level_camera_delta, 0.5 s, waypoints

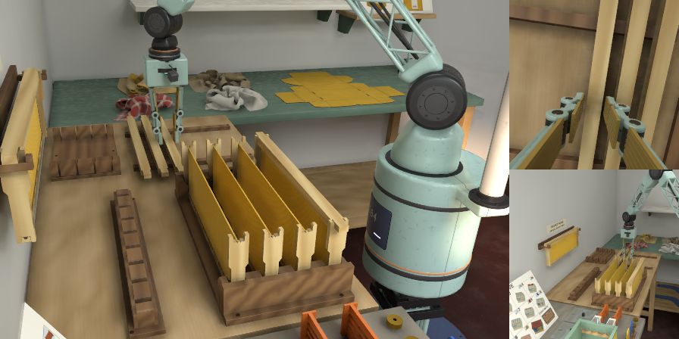R -245 574 1453, 0 100 0, -95 0 -31, 35. Base. Camera 621, 2 42 91, 100 -4 0

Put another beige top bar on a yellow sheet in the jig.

R500503500500500500465 B500500500
